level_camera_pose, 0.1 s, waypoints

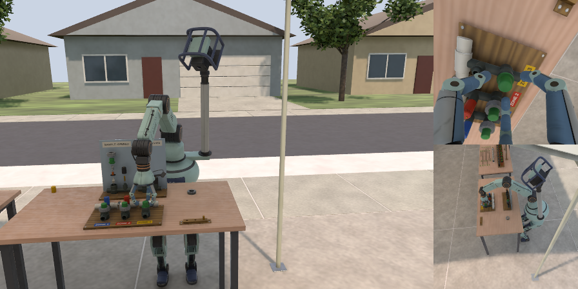R -330 600 1429, 0 100 0, -10 0 -99, 59, tips 0 -38 147, 32 19 147, -32 19 146. Base. Camera 685, 0 23 97, 100 1 0
R418650607500600500490500401059t500500500i500500500m500500500 B500500500

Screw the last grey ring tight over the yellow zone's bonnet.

R418646609500600500490500401060t500499500i501500500 B501500501
